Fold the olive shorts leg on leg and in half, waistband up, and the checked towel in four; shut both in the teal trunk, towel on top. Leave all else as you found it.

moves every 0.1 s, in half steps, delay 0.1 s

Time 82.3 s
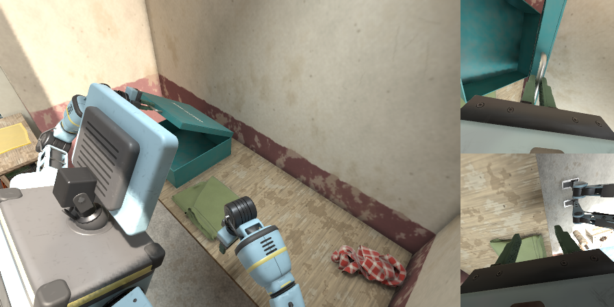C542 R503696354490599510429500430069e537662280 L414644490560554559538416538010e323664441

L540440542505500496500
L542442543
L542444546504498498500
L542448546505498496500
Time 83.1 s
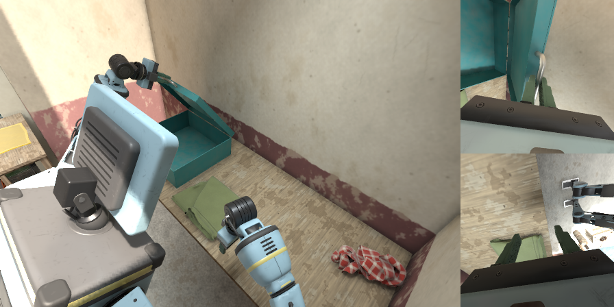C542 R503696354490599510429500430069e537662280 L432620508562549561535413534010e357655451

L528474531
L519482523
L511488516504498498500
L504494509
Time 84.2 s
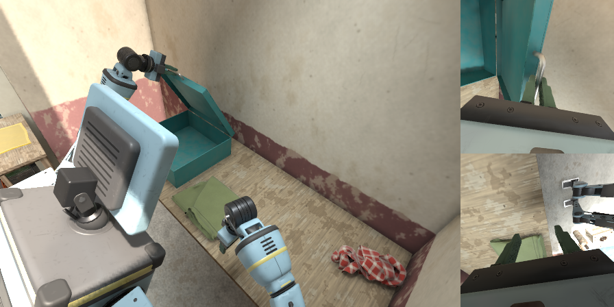C542 R503696355490599510429500430069e537662280 L439614514563547562534412533010e367650451

L494500494 B504502500
L493500491 B504503500
L493500489 B505504499
L491500488 B506504499
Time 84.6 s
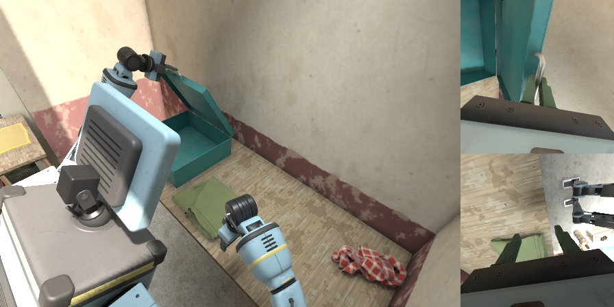C542 R503696357490599510429500430069e537662282 L439614514563547562534412533010e367650453

L492500486e481500500 B507504500
L491500483e481502500 B508504500
L490500482 B509505499
L489500479 B509506499
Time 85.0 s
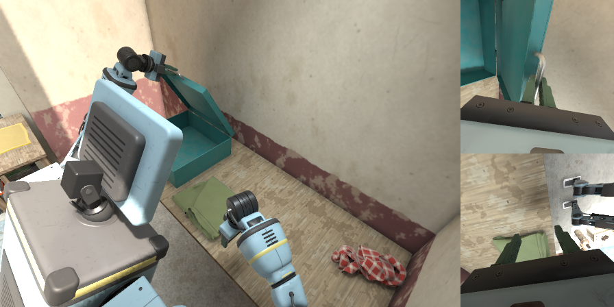C542 R504696360490599510429500430069e538662285 L439614514563547562534412533010e365651457

L489500479500500500500 B510506499
L488500477 B510506499
L488500477 B511507499
L487500474 B512507499
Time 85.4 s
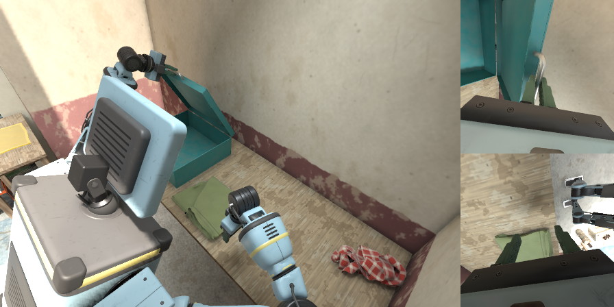C542 R506697365490599510428500430069e539662290 L439614514563547562534412533010e364652462

L489500472 B512508499
L489500472 B513508500
L487500471500500500500 B513508499
L485498470 B513508499
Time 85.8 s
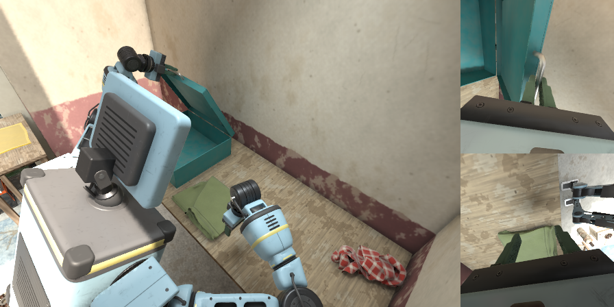C542 R507696371490599510428500430069e540662296 L439614514563547562534412533010e364653468

L485500470 B514508499
L484500468 B514509499
L486498469 B514509499
L484498468 B514509499
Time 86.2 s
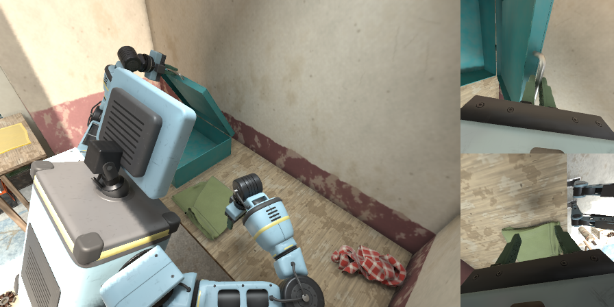C542 R509697377490599510428500431069e542662302 L439614514563547562534412533010e363654475

L484498468501500498500e478498498 B515509499
L484498468e482500499 B515509499
L484498468e487502499 B515509499
L484500468e489496498 B514509499
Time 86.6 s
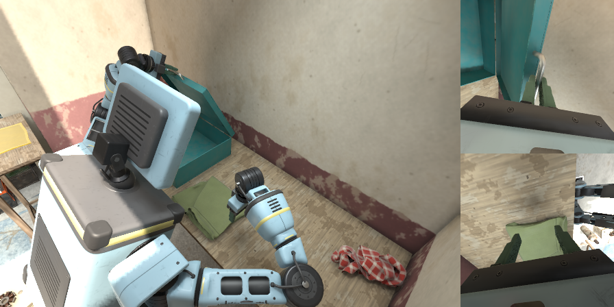C542 R510697384490599510428500431069e543662309 L439614515563547562533412533010e363654482

L483498469 B514508499
L483500469500500500500 B514508499
L483498469 B514509499
L485498470 B513509499
